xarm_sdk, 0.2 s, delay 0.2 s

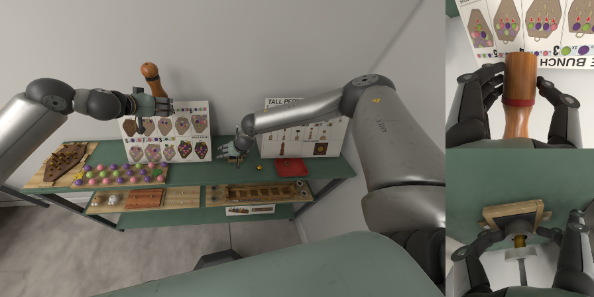R 607 -170 21, 46 1 -89, 15 98 9, 49, tips 0 -32 129, 23 87 141, 0 34 133, -23 79 145. L 683 123 302, 75 -40 -53, 47 88 0, 52, tips 0 36 145, 23 -32 147, 0 -34 146, -23 -30 147. Base. Camera 132 -15 635, 64 -13 -76, -19 -98 0
right.set_servo_cartesian([606.6, -170.4, 21.2, 174.3, 26.5, 168.9])
right.set_gripper_position(329)
right.move_thumb(0.0, -32.2, 128.9)
right.move_index(23.0, 87.3, 141.2)
right.move_middle(0.0, 34.3, 133.5)
right.move_ring(-23.0, 78.6, 144.6)
left.set_servo_cartesian([683.4, 122.7, 302.3, -180.0, 58.3, 151.7])
left.set_gripper_position(348)
left.move_thumb(0.0, 35.5, 144.9)
left.move_index(23.0, -31.7, 146.5)
left.move_middle(0.0, -33.8, 145.7)
left.move_ring(-23.0, -30.2, 146.5)
base.move(0.0, 0.0, 0.0)

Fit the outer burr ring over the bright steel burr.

right.set_servo_cartesian([590.1, -168.4, 26.7, 174.3, 26.5, 168.9])
right.set_gripper_position(343)
right.move_thumb(0.0, -35.2, 130.9)
right.move_index(23.0, 87.9, 141.4)
right.move_middle(0.0, 33.7, 132.9)
right.move_ring(-23.0, 78.3, 144.8)
left.set_servo_cartesian([683.2, 122.6, 302.9, -180.1, 58.3, 151.6])
left.set_gripper_position(245)
left.move_thumb(0.0, 7.7, 136.6)
left.move_index(23.0, -16.6, 143.3)
left.move_middle(0.0, -17.1, 142.4)
left.move_ring(-23.0, -17.8, 144.1)
base.move(0.1, 0.0, 0.0)
